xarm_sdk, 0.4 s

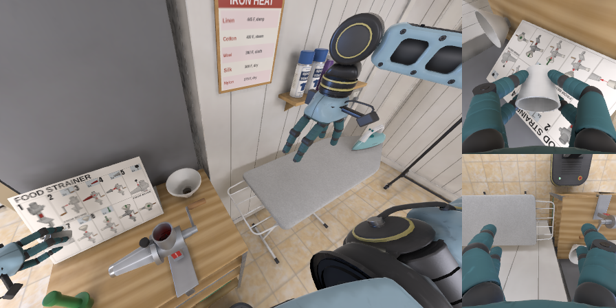R 311 -373 491, 0 0 -100, 0 100 0, 112, tips 19 -66 131, 19 66 131, -19 66 131, -19 -66 131. L 555 348 211, 53 -58 -62, 2 74 -67, 23, tips 20 18 129, 19 -21 130, -19 -25 130, -19 23 130. Base. Camera 126 -39 748, 65 -35 -67, -47 -88 0
right.set_servo_cartesian([311.2, -372.5, 491.2, 180.0, -0.1, 180.0])
right.set_gripper_position(850)
right.move_thumb(18.6, -65.9, 131.1)
right.move_index(18.6, 65.7, 131.2)
right.move_middle(-18.6, 65.7, 131.2)
right.move_ring(-18.6, -65.7, 131.2)
left.set_servo_cartesian([554.9, 348.4, 211.5, -132.7, 24.1, -157.9])
left.set_gripper_position(177)
left.move_thumb(19.9, 18.3, 128.7)
left.move_index(18.6, -21.1, 129.9)
left.move_middle(-18.6, -25.5, 130.5)
left.move_ring(-18.6, 23.2, 129.8)
base.move(0.0, 0.0, 0.0)

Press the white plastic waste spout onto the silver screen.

right.set_servo_cartesian([311.2, -372.9, 491.2, 179.9, -0.1, 180.0])
left.set_servo_cartesian([482.2, 294.9, 238.1, -128.4, -11.8, -137.1])
left.set_gripper_position(62)
left.move_thumb(18.6, -13.3, 109.9)
left.move_index(19.6, 26.9, 91.9)
left.move_middle(-17.6, 26.5, 92.1)
left.move_ring(-17.6, -26.8, 91.8)
base.move(0.0, -0.2, 0.0)
